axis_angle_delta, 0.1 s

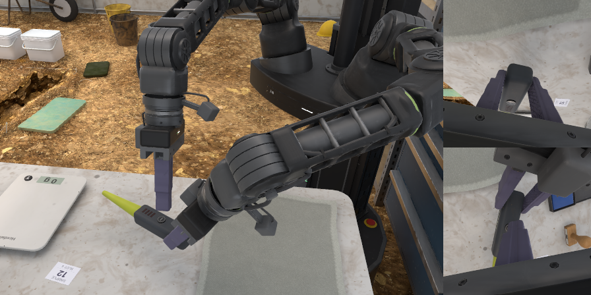R 680 169 863, 24 24 -94, 66 67 34, 0. L 672 203 810, 18 -53 -83, 95 31 1, 35. Camera 892 613 1319, -50 -65 -57, -79 61 0

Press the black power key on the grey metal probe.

right position: -0.2 0.9 -1.2; rotation: 0.83 -0.52 -0.20 0.4
left position: -1.0 0.9 0.8; rotation: -0.76 0.51 -0.40 0.5; gripper: 0.0
